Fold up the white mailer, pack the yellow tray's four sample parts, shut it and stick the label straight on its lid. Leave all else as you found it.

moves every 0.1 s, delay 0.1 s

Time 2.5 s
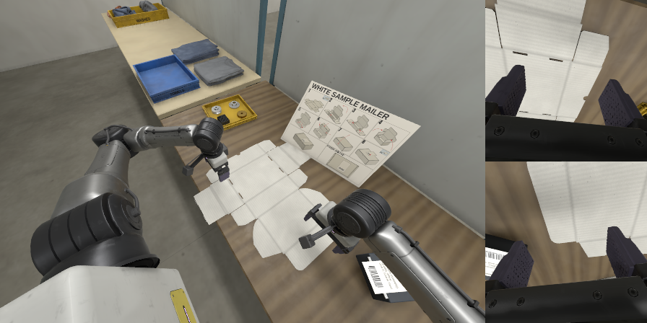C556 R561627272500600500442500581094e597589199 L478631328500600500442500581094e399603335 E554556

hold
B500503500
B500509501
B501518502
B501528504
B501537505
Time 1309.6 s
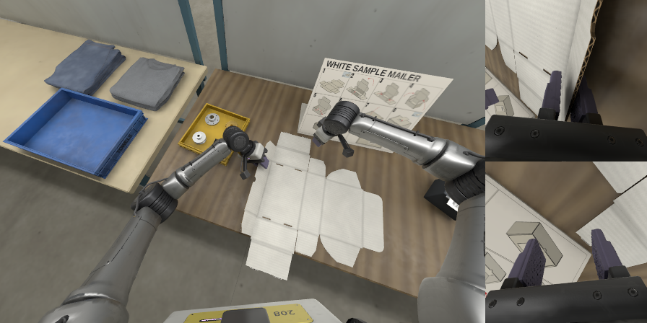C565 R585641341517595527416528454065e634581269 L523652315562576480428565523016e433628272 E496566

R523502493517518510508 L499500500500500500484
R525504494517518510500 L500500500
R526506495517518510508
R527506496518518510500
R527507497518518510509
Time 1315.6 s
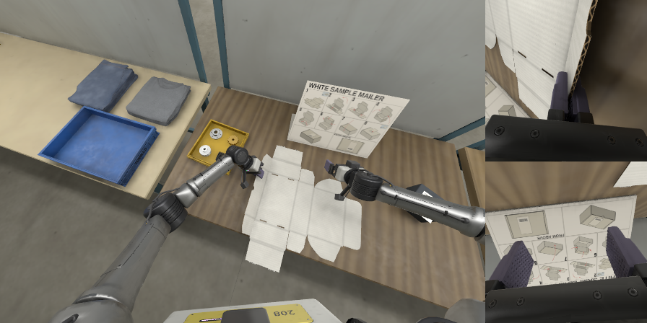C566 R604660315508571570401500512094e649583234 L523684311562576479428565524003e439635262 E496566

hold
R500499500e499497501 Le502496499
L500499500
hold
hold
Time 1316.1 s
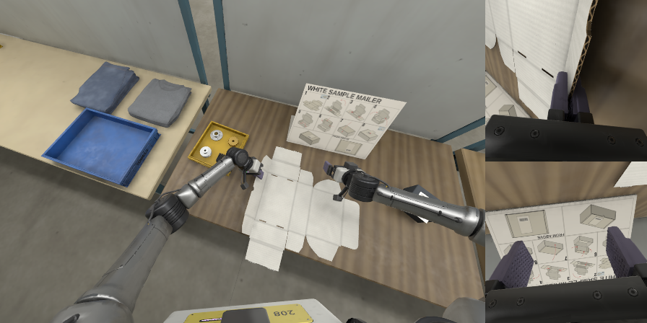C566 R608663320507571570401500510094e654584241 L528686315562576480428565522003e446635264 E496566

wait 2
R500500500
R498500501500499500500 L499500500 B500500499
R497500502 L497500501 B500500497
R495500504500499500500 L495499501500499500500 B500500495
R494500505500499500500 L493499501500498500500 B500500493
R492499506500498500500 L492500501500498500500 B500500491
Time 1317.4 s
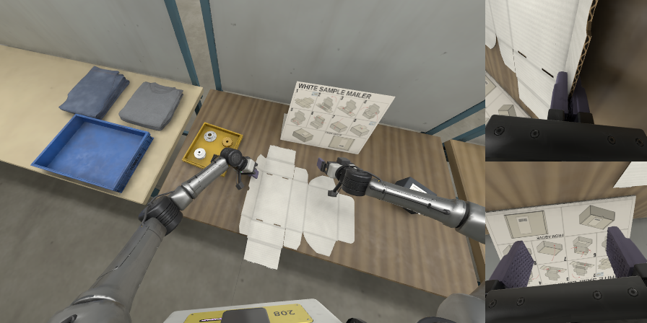C566 R598669321505571570400500507094e647595240 L518693315563576482427565520003e435643263 E496566

R482500512500496500500 L484499501501496500500 B500500480
R481500512500496500500 L482500501501496500500 B500500479
R480500513500495500500 L481500501500496500500 B500500478
R479499514500495500500 L481500501500496500500 B500500478
R478499513501495500500e490503517 L481500501500496500500 B500500477
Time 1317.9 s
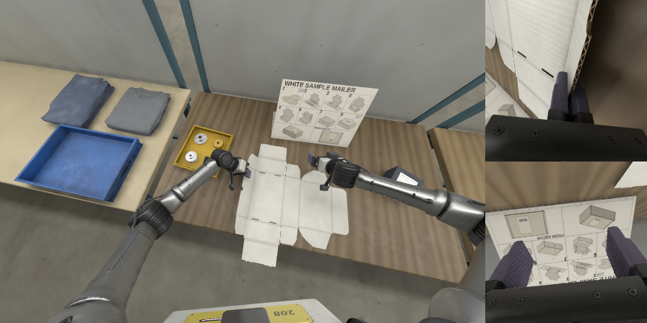C566 R590660327499571570400500499094e644590247 L510684314564576488425565514003e428635259 E496566

R477500513500496500500 L480500500500495500500 B500500476
R477500513500496500500 L480500499500495500500 B500500476
R476500512500495500500 L480500499500496500500 B500500476
R477500511500495500500 L480500499500496500500 B500500476
R477499511500495500500 L481500499500495500500 B500500477
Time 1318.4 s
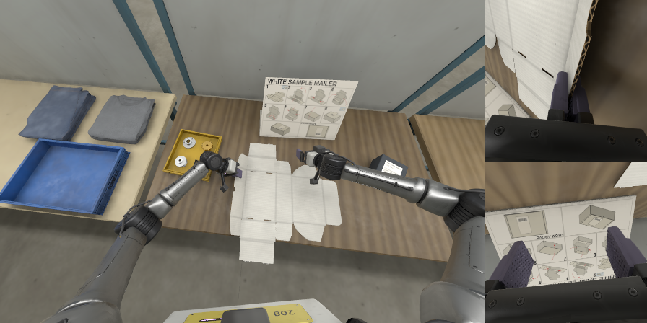C566 R572664337493571570401500490094e633596258 L494688317565576493424565508003e414640257 E496566

R477500510500495500500 L481500498500495500500 B500500477
R478500510500496500500 L482499498500496500500 B500500478
R479500509500496500500 L482499498500496500500 B500500479
R480499509500496500500 L483500498500496500500 B500500480
R481500507500496500500e489501512 L484500497500496500500 B500500481
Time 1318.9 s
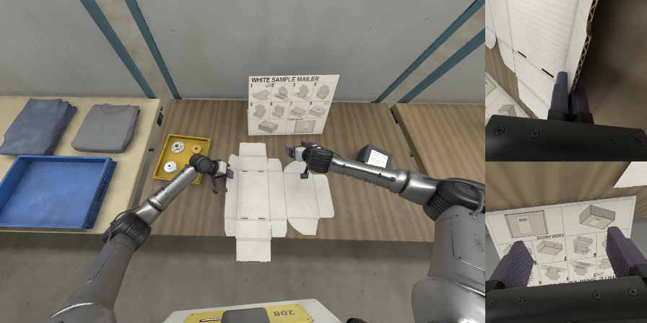C565 R562662341489571570401500483094e626597263 L485686316565576497424565503003e406638253 E496566

R482500506500497501500e490500511 L486500498500497500500 B500500483
R484500506500497500500 L488500498500497500500 B500500485
R485500505500497500500 L489500498 B500500486
R488500504500498500500 L490500498501498500500 B500500487
R490500503500498500500 L492500498501498500500 B500500490
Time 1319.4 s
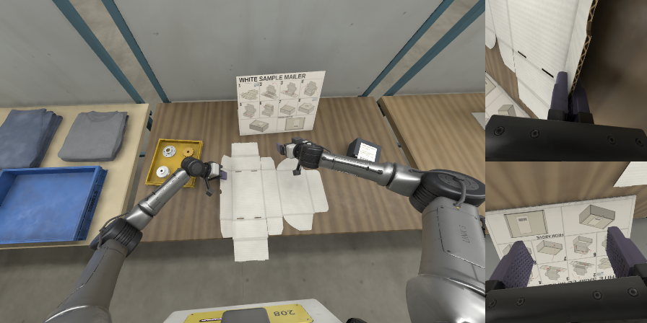C565 R553663346483571568403500475094e623598271 L478687314565576502424565497003e402638247 E496566

R492500502500498500500 L493500498500498500500 B500500492
R493500502 L495500499 B500500494
L497500499 B500500496
R498500501
L500500500500500500500
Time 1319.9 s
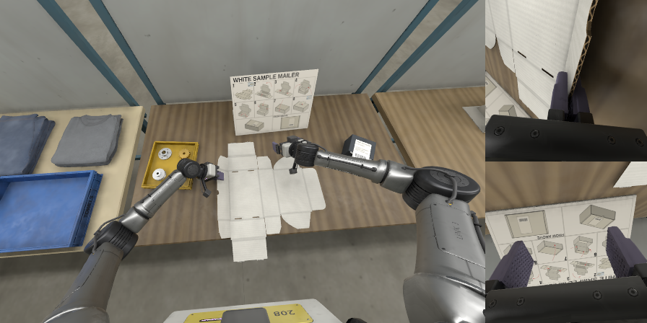C566 R545662347482571568403500474094e616599273 L471686314565576504424565495003e395638246 E496566

L500500500
hold
hold
R512500484494508502493 L506500497500499501500
R524501467488516503485 L514500494500498503500
R530501460485519504500 L523500490500498505500
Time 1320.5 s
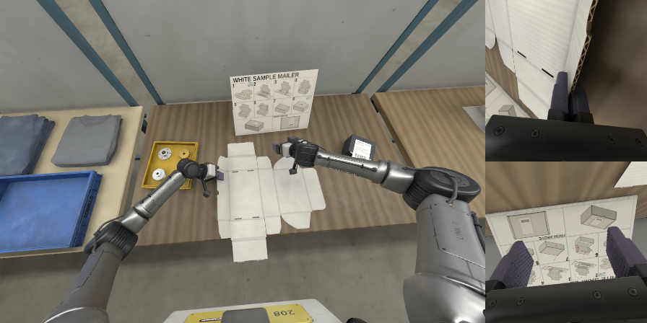C566 R551663344484574565402497480094e624598273 L476686313564577506423564493003e401638244 E496566

R530500461485519504477e520491482 L528499488500497506500
R529500461485519504500e520489482 L532498483500493508500
R528501460485519504488e519489481 L535499475499489509500
R529501458485519503500 L534499469498484509500
R529501459485519503492 L530499467497481509500
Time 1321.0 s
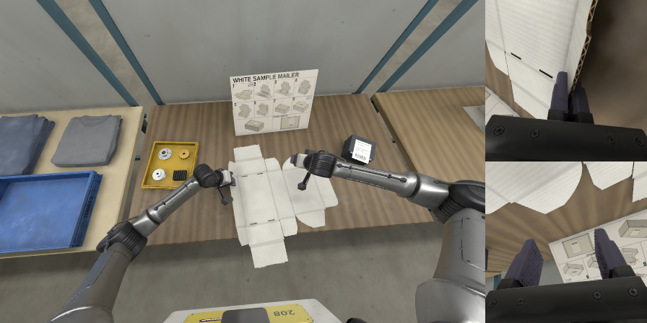C566 R563663321499589545402489519064e630592259 L489685303552585511417553482003e405644243 E496566

R528501460485519504500 L524499467497479508500
R528500460485519504493 L519499469497477507500
R527500459485519504500 L516499470496477506500
R526499460485519504493 L515499471496477506500
R525500460486520504500 L514499472496477505500
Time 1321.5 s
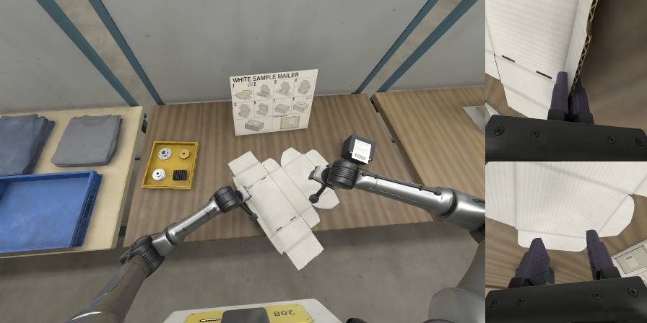C566 R582663300502598519415492553045e645587249 L504685286531592525428540443003e424654228 E496566

R522502461489520504493 L514500473496477504500
R514506463494522505500 L514500474496477504500e529510478
R507509465498523505500 L514500474495477504500e530508479
R502511469502523504500 L514500476495477503500e531506478
R499512471505523503495 L515500478496477502500
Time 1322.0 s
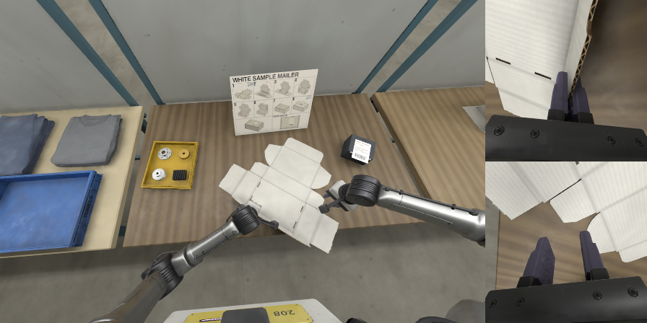C566 R585665279498600506446494584035e645581232 L507684271514595527457530415003e435659216 E496566

R497512472506523503500 L516500479496477502500
R497512473506523503500 L517500481495477501500
R497513473507523503500 L518500482495477501500e533498481
R497512475506521503500 L517500484496478501500e530497484
R498507484504513502500 L510500490498486500500
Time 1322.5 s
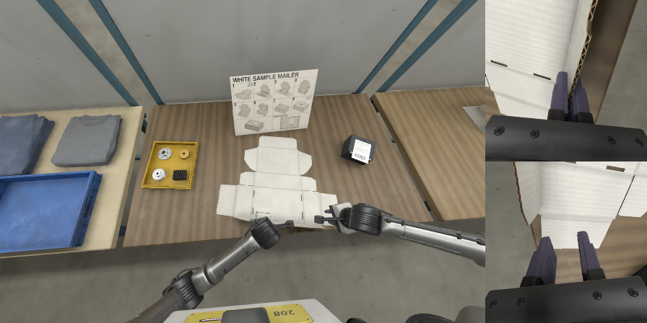C566 R589673265498598519484481597030e652582230 L521684261500597522501522403003e458659204 E496566

R499502495
R499500501500501500500
R500500501
R500502500500500500490
R498512502
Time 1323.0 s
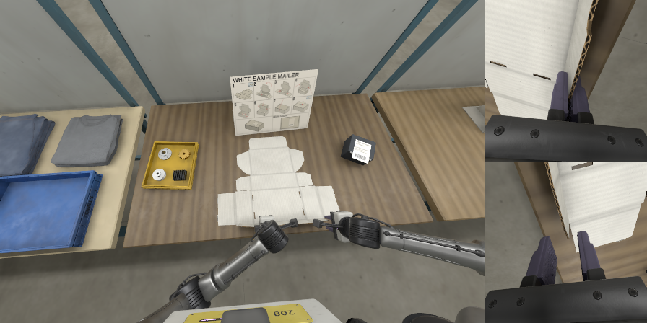C566 R588674263498598521492479597030e652582229 L523684260498598521508522403003e460659203 E496566

R496521505500500500482
R495523505e494516513
R496519504500500500470
R497511503 L500500499499500500500
R499505500
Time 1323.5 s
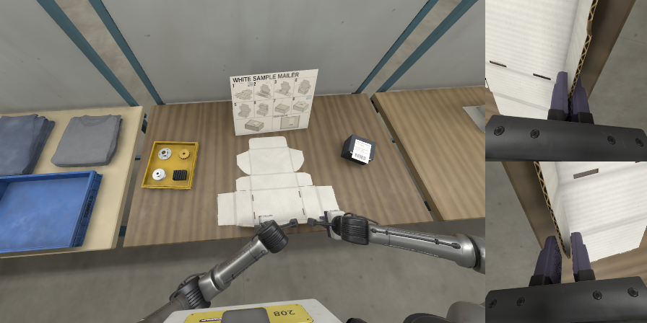C566 R586684265498598521492479597008e649589234 L523684260498598521508522403003e460659203 E496566

hold
L501500500500500500513
hold
hold
hold
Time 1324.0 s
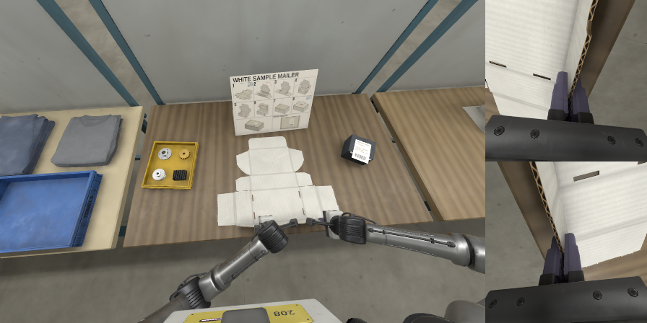C566 R586684265498598521492478597002e649589234 L523684260498598521509521403010e460659203 E496566

hold
hold
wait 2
L497500500
L485500499
L471500497
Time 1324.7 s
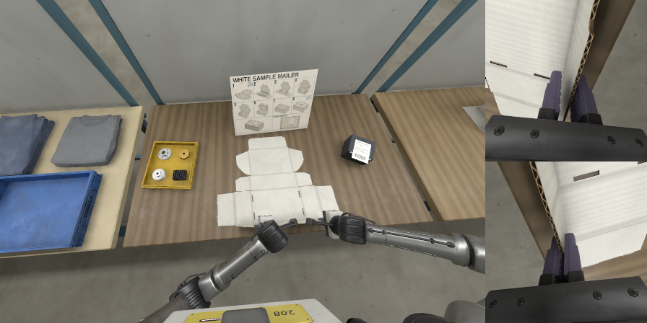C566 R586684265498598521492478597002e649590234 L520684260498598521509521403016e458659202 E496566

L464500497e470503493
L464500498
L465500498
L467500497
L479500498
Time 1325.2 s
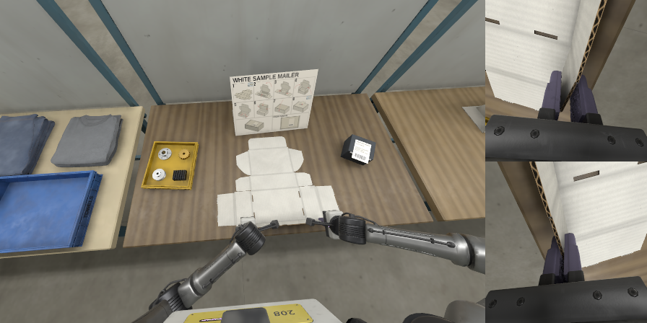C566 R586684265498598521492478597002e649589234 L502684258499598521508521403016e442660197 E496566

hold
hold
L501500500500500500484
hold
hold
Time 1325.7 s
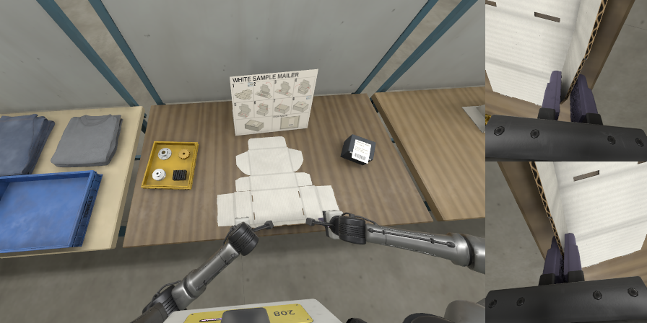C566 R586684265498598521492478597002e649589234 L500684258499598521508521403014e441660196 E496566

hold
hold
hold
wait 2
R499499504500491498500 L500499505499510502500e494500515
R498498510500480496500 L500498510499521505500e489500527
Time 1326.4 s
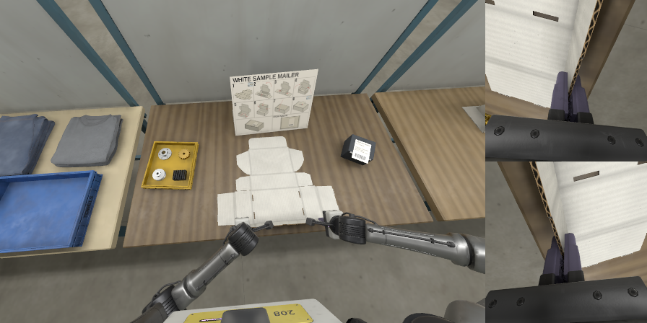C566 R586684265498598521490479597002e649589235 L500684258499598521507521403002e440660198 E496566

R494497516500468493500 L502497517499532507500e487499538
R491497519500459491500 L505496519499540509500e488497547
R486497519501453490500 L510496520499546510500e491493552
R483497517501451490500 L514496520499549511500e495490554
R479498514501450489500 L518497517499550511500e500487553
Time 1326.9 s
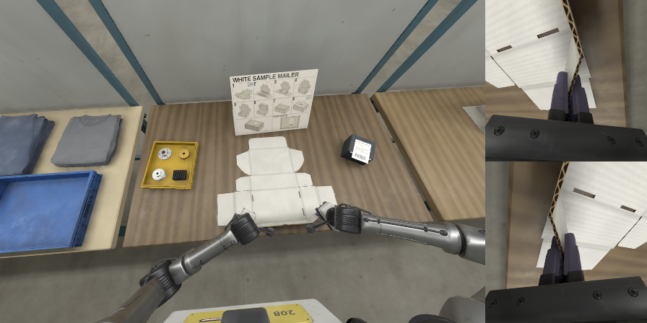C566 R577682272499598521428484568002e641591239 L498682267499598521437516424002e428657224 E496566

R477498510501448489500 L522498514499551511500e504485551
R475500506501448489500 L524498509500552511500e508483548
R475501501500449489500 L525499505500552511500e511482543
R475502496500448489500 L525500499499552511500e513481539
R477503491500448489500 L524501495500551511500e515481535
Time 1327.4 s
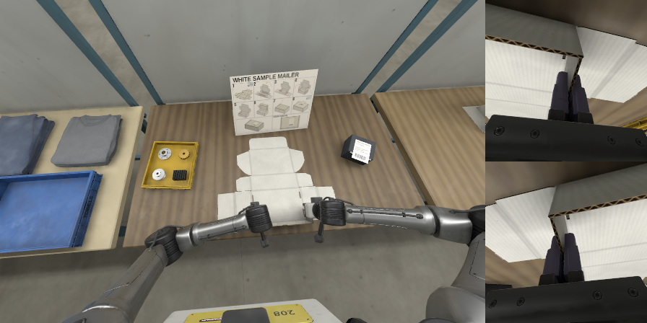C566 R564681275499598521403503478002e633595253 L510681272499598520401497510002e432647249 E496566

R480504487501449489500 L522503490500551511500e515482531
R483504484500451489500 L519503487499549510500e515483527
R488505482500454490500e485501521 L515503484499546510500e513484522
R492505483500460491500e488502514 L511503484499540509500e511486517
R497503489500476494500e494503505 L505502490499524505500e506491510
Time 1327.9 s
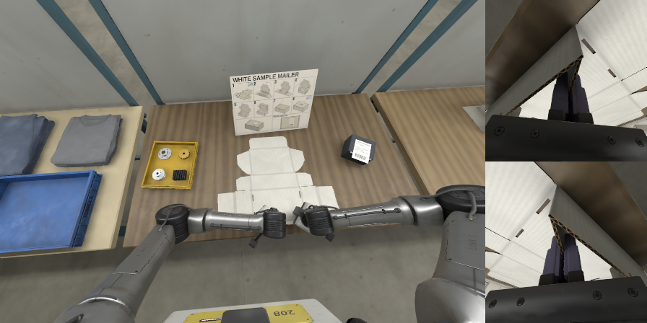C566 R554682268498598522460519410002e626596263 L521682265499598521449481584002e441638262 E496566

R500501497500495498500e501504497 L500500497500506501500
R504499505504515504500 L495497504505485496500
R510496512508536510500 L489494510510465491500
R516494513510547516500 L483492510513453486500
R520493510511549518514 L480492507515451484514e482519470
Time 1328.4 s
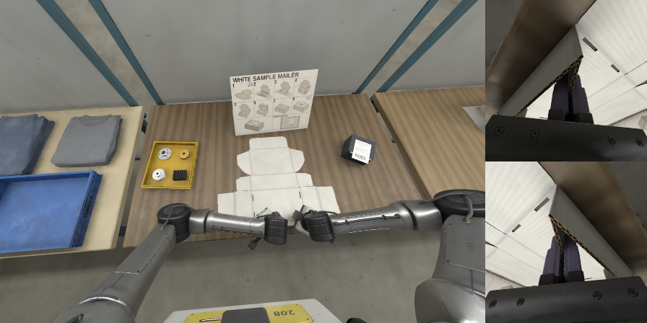C566 R556681269498595530437522425002e631599254 L519681267498596529428478566002e437644255 E496566

R521494506510545519500 L479493503514455483500e482517470
R520496503508539518500 L480494500511461483500e483515470
R516496501504530514500 L484495499506470487500e488512475
R511494501499521510500 L489494499501479491500e493508483
R508487501493514506500 L493487499495486493500
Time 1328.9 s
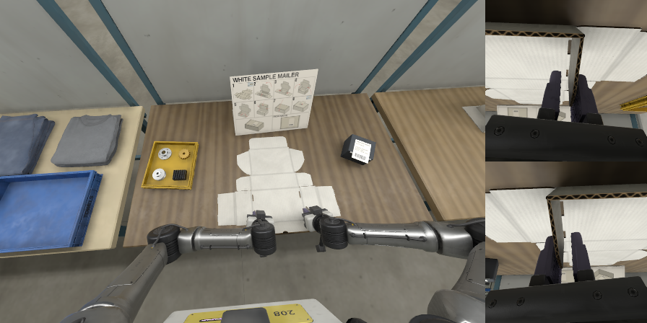C566 R571678273496590544401503486016e643597244 L514678268496590544400497497016e435651241 E496566

R507480501487509503518 L494480500489491495518
R506478507482502502500 L494478507482497495500
R507479517478497502527 L492479516478503494527
R508483529477495503500 L487483527478505494500e492490519
R509489538479495503515 L484490535481505495515e483481533
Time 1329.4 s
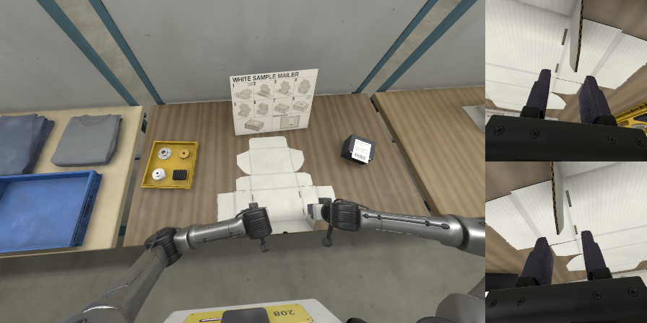C566 R570668276495599516400495497047e640586243 L505668272504599516401506491047e429649245 E496566

R509502546487497502500 L482503544488503497500e477473540
R509514551495499500506 L482514549495501499506e481477530
R510522550 L482522549
R510526548500500499500e481512527 L483527546500500501500
R506537538e479517525 L488537537
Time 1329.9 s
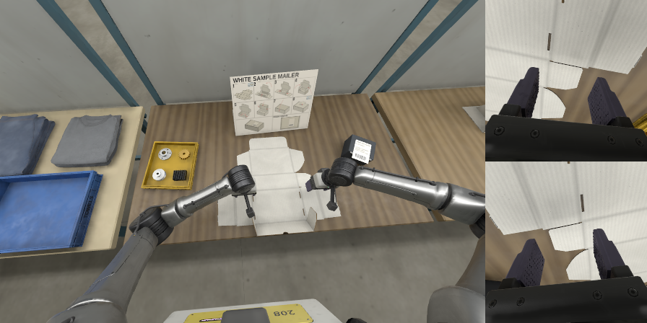C566 R580674303493600499401492492064e638589260 L500673297507600500401507492064e426639258 E496566

R502543526501500499500e479521520 L494543525
R501531510 L497531510
R501512502 L499512501
L501502500
hold
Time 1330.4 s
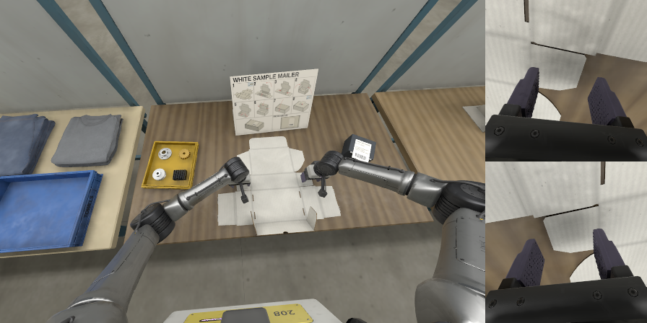C566 R577687311493600499400493494064e627595263 L493687306507600500400507493064e423639259 E496566

hold
R500501499e499499501 L501501499e502497500
Re497496501 L501501500e503493499
Re496494502 Le503490498
Re495493502 Le503489498
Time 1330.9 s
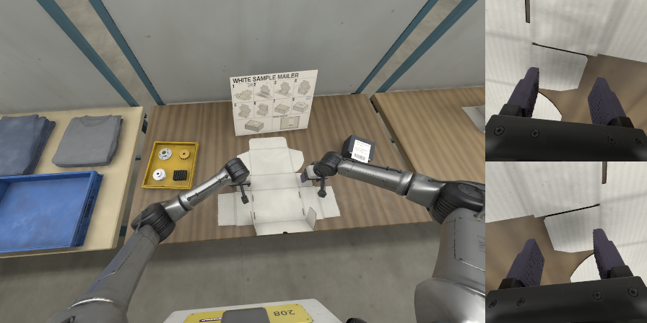C566 R581688313494600499401494492064e631595266 L497688306507600501401507492064e429638257 E496566

Re495494502 Le503489498
R500500499e496495501 Le503491498
L500500500
hold
hold
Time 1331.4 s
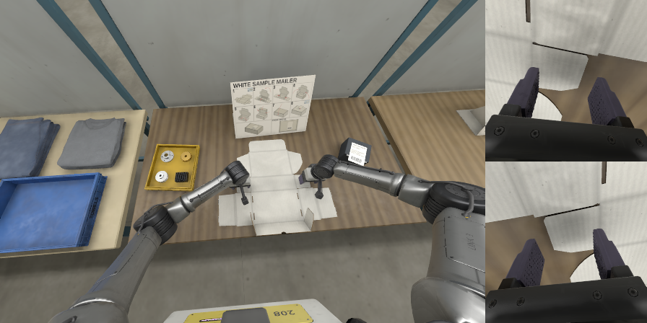C566 R581695313494600499401494492064e629599266 L498695306507600501401507491064e430641256 E496566

R500499500
hold
hold
R500505500 L500505500500500501500
R500513500 L501513499
R499516499 L502516499
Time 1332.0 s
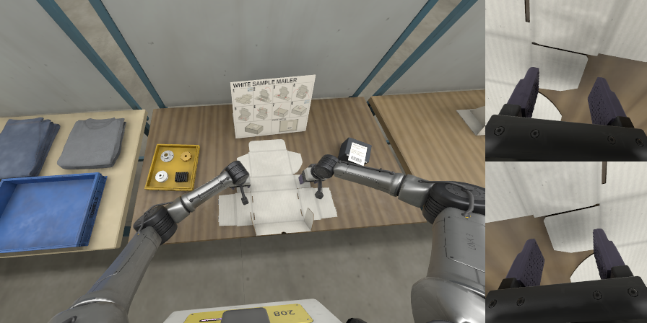C566 R582697311494600500401493492064e629601265 L499697304506600501401506492064e432642254 E496566

R499514499 L501514499
R497511500 L503510500
R495507500 L506506501
R493503500 L508503501
R491502500500499500500 L508501501
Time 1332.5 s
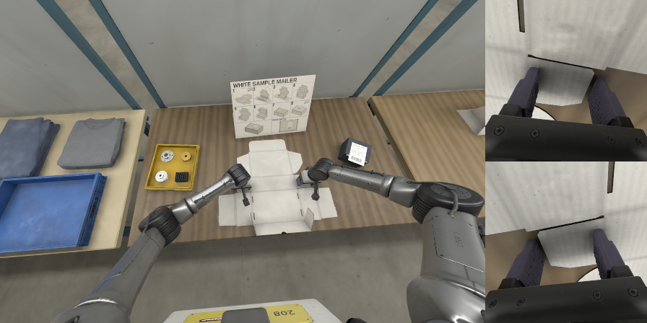C566 R581702311494600500400494492064e627604266 L501702304506600501400506492064e435643254 E496566

R491500500 L507500501
R494498499 L505498500
R494495499 L505494500
R493491500 L506490500500501498500
R492488500 L507487501
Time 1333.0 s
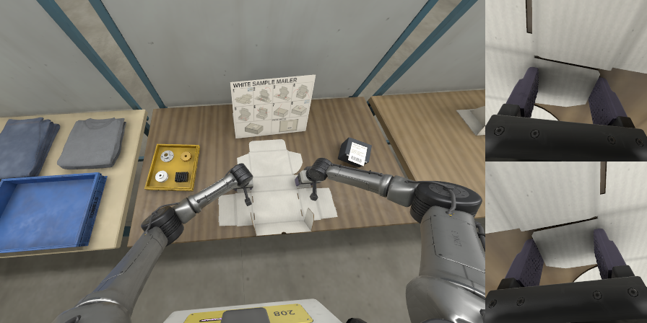C566 R579701311495600499400495492065e627603266 L502701304504600500400504492065e436642255 E496566

R491486500 L509486501
R489486500 L510485501
R488486500 L511485500500500498500
R496494500500499503500 L503494499500500497500
R509505501500500505500e504498497 L491505498500500496500
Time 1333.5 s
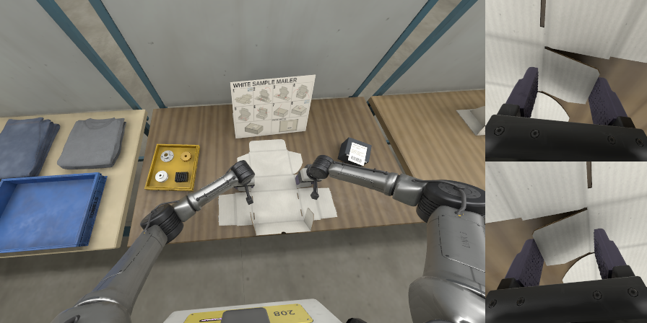C566 R577694311496600500400496492065e629600266 L503694305504600500400504492065e435641256 E496566

R513516500500500505500 L486515498500500495500
R508519501500500505500 L491519499500500495500
R498515500 L501515501501500496500
R492505499 L508506501
R491496500 L510496501
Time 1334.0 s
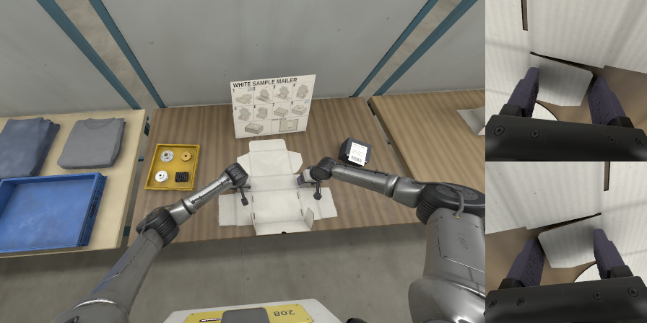C566 R580701311488599499401488492064e628603265 L501701304511599501401511492064e433643253 E496566

R494489500 L508489501
R491484500 L509484500500500500500
R488482499500499500500 L512481500500500501500e505494509
R484481499500499499500 L516480500
R480481498500500499500 L520481501500500500500
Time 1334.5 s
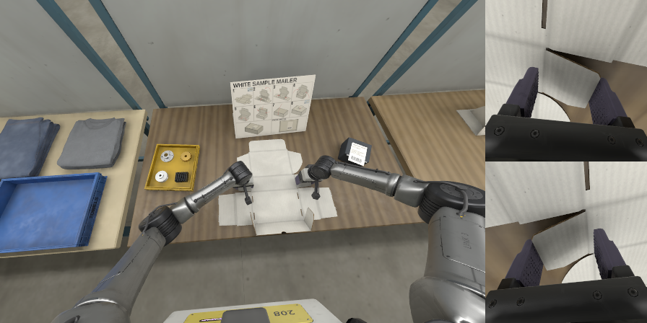C566 R577694311491600499401491492065e629600266 L504694305509600501401509492065e435641256 E496566

R475484498 L525484501500500501500
R472487498500500499500 L528486502
R471491498 L529491502500500501500
R471496498500500499486e485503514 L529496502500500502486
R477499497499499504500 L524498501500500496500
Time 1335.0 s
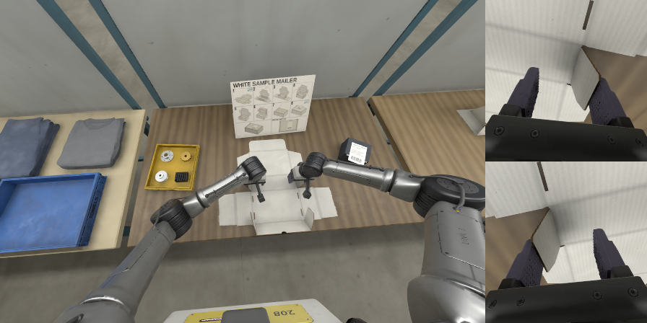C566 R563687310493600500401493492064e624600271 L518687306506600500401506492064e449638260 E496566

R486499498499499511472 L514498501501500488472
R491502499499500516500 L507502500501500484500
R493506499498500519462 L507507500501501482474
R494510500498500519500 L507511500502500481500
R496512500499500519500 L505512500502500481500
